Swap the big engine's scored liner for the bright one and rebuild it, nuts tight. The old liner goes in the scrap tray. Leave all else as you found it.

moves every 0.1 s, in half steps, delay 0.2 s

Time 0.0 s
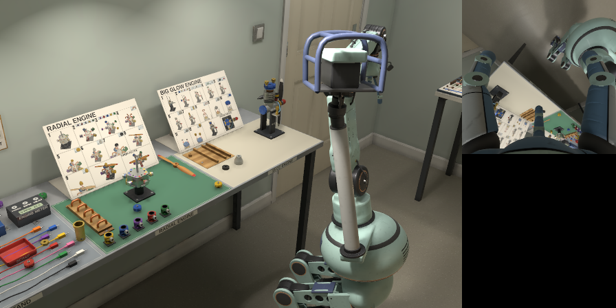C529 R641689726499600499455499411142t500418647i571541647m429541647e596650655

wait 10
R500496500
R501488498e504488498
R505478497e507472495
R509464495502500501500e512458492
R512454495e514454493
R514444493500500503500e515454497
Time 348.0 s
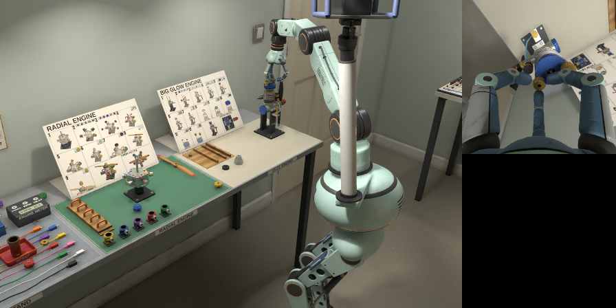C529 R553703800495600495400495506028t500478632i520511633m481511633e582630720

R500500500507392504500
R500500500507390504500
R500500500505390504500
R500500500505390504500
R500500500506390505500
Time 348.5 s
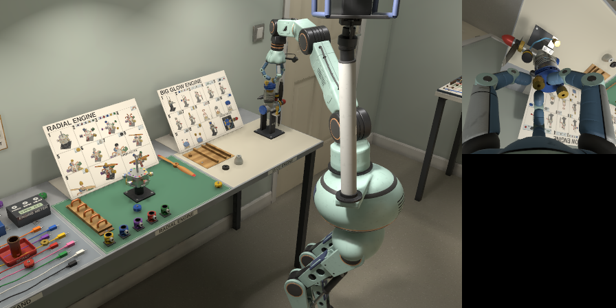C529 R553703800495600495443493418028t500478632i520511633m481511633e582630720

R500500500506398505500
R500500500503436503500
R500500500
hold
R500500500500500500500
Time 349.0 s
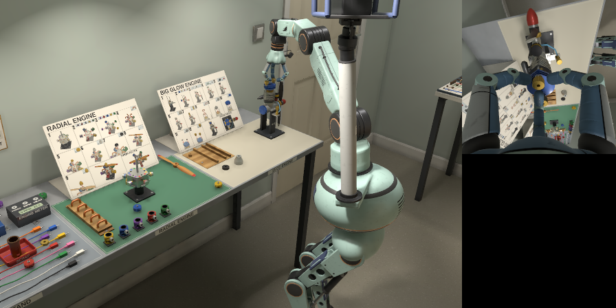C529 R553703800495600495509495401028t500478632i520511633m481511633e582630721

hold
Rt500504501i495498500m505497500
R500500500500502500500
R500500500500504500500t500504500i495497500m505497500
R500500500500508500500t500504499i495497499m505497499
R500500500500510500500t500504500i495497500m503499500
R500500500500516500500t500500499i499499499m502499499
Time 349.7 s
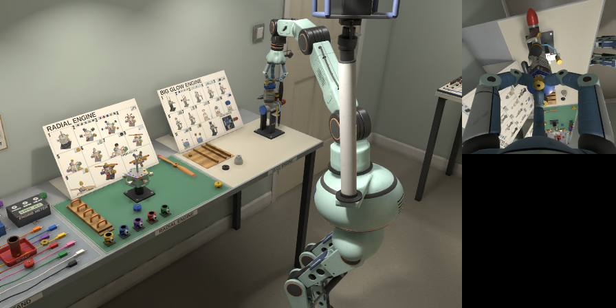C529 R553703800495600495506495400017t500483633i514508633m486508633e582630721

R500500500498526499500t500508493i487493490m514492489
R503500500497544497500t500516487i478488479m523487479
R504500498497558497500t500517487i477488478m523486477
R505498497497574497500t500518487i476487477m523485477
R507498495495584496500t500520485i474486474m525484474
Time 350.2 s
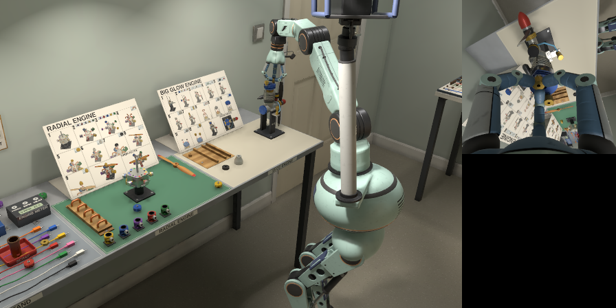C529 R552703800495600495474494404014t500484632i513507632m488508632e582630720

R507498495495588496500t500522482i472485469m527483469
R505498494495590496500t500523481i471484467m528482467
R504498493494590498500
R504498493494584498500
R504498493494554498500
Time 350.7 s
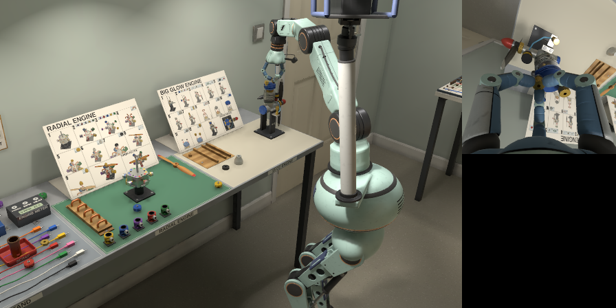C529 R552703800495600496413494452014t500484632i513507632m487508632e582629719

hold
hold
hold
R502498491496538499500
R502498491494578498500
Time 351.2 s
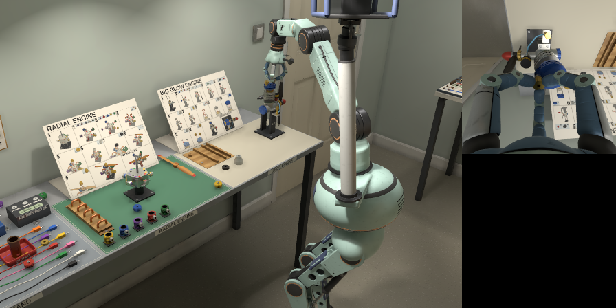C529 R552703800495600496404494474014t500485632i513507633m487508632e582629720

R499498492494594498500
R499498492494586498500
R499498492496556499500t500522481i470485465m528481468
R499498492498522499500
R499498492498506499500
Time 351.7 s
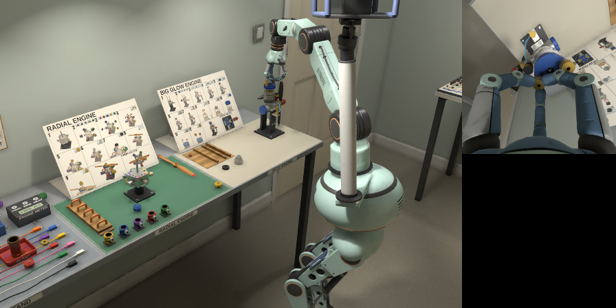C529 R552703800495600496408497539014t500485632i514505633m489510632e582630720

hold
Ri469487465m526478468
R498498490498508499500
R496498492496540499500
R496498492494574498500
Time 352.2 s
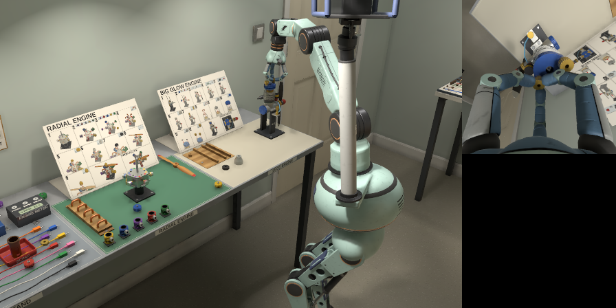C529 R552703800495600496410498543014t500485632i514505633m488510632e582630720

R495498493494590498500
R495498493494588498500
R495498493496556499500
Ri468488465m526477469
hold
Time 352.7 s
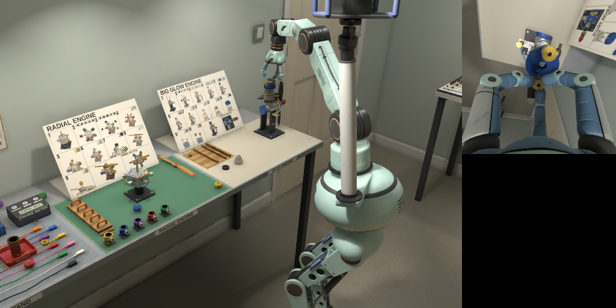C529 R553703800495600496455502590014t500485632i514505633m488510632e582630720

hold
R494498495496540499500
R493498496494580498500
R494498498494594498500i468489464m525477469
R494498498494588498500
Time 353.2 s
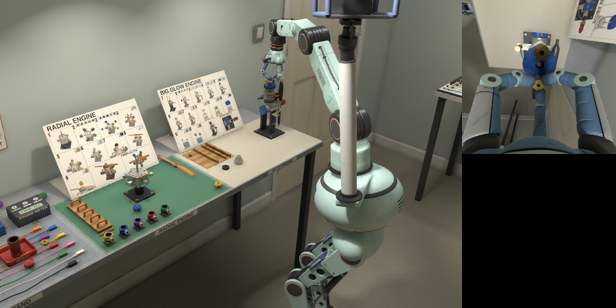C529 R552703800496600496484504599014t500484632i514505633m488509632e582630720

R494498498496558499500
hold
hold
Rt500522480i468490465m525475469
R493498499499508502500
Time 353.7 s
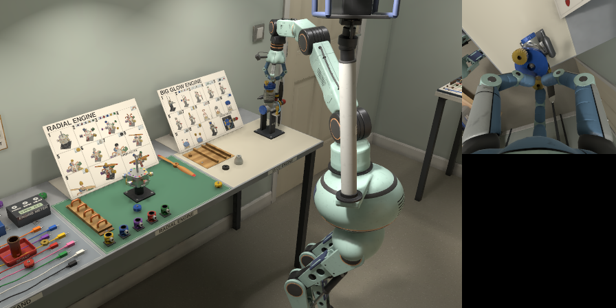C529 R553703800496600496524505597014t500484632i513505633m488510632e582630721

R494498500497540500500
R494498500496576499500
R496498502494592498500
R496498502496588499500
R496500502497558500500i468492465m524473467
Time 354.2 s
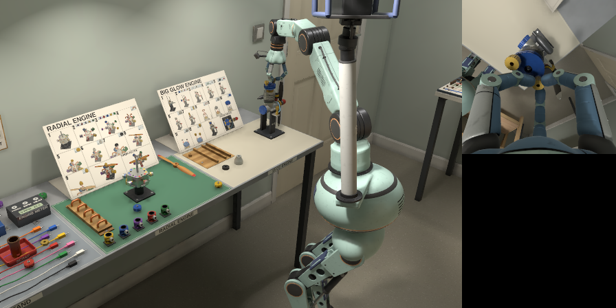C529 R553703800496600495564506577014t500484632i513504633m488511633e581631721

R496500502499524502500
hold
Ri468494465m523470465
R496500502500508500500
R499500502498536499500
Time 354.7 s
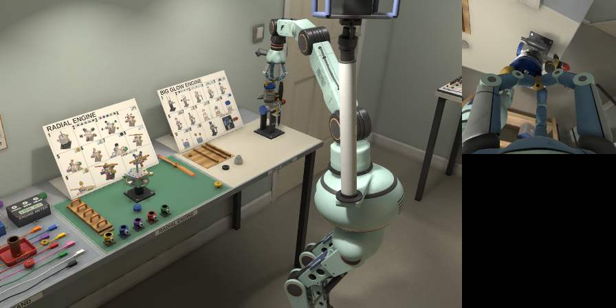C529 R553703801495600495581506558014t500485632i513504632m489512633e582631721

R499500502496562499500i468495466m522469465
R499500502497548500500t501523480i469494468
R497500500500520500500
R498500499500506500500t501523479i470495470m521467464
hold
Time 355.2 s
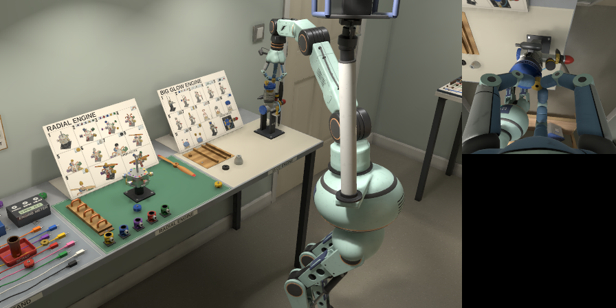C529 R553703801495600495595506530014t500484632i511505631m490514633e582631721

R498502499500508500500
R498502499498540499500
R500502500497574497500t501523479i470495471m521467463
R501502498495592496500
R503500497494588498500t501523479i472494473
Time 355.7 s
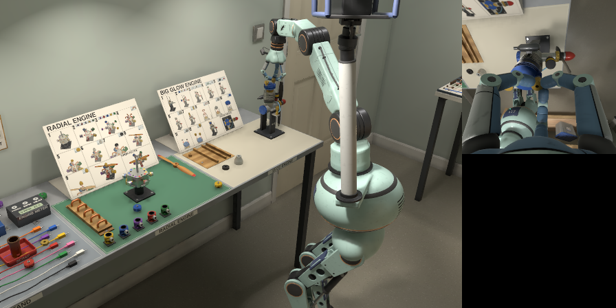C529 R553703801496600495600505503013t500484632i509506630m492514633e582631721

R500500497498556499500
Rt501523479i473494475
R496500492t500525479i476484474m520479474
hold
R495500491498500499500t500520484i481488481m516484480
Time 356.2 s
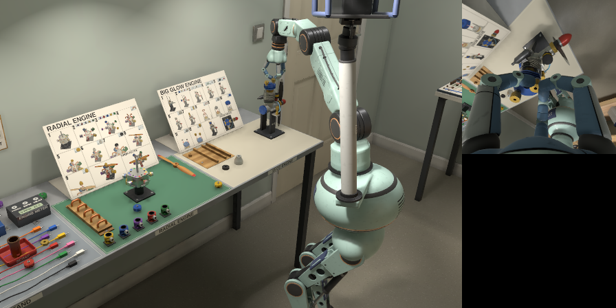C529 R554703802495600496592503462005t500485632i506505628m499510628e582631721

R494502492t500508495i492496494m505494494
Rt500499499i499503499m498501499
Rt500496499i501504499m496502499
R496502492t500494499i503505499m494502500
Rt500492500i507508501m486502503
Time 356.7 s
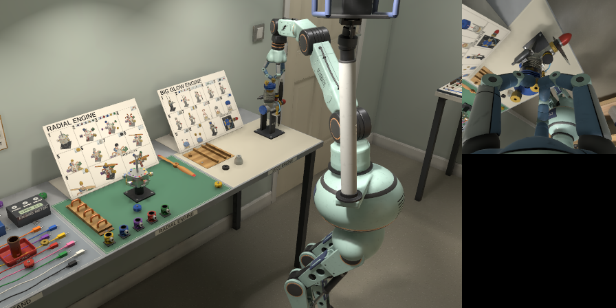C529 R553703802495600495592503461009t500484632i510503629m500512627e582631721

Rt500496500i507506502m483502505
Rt500499501i506504504m482502506
Rm485497504
R498500496m496497501
R498500493m501497500
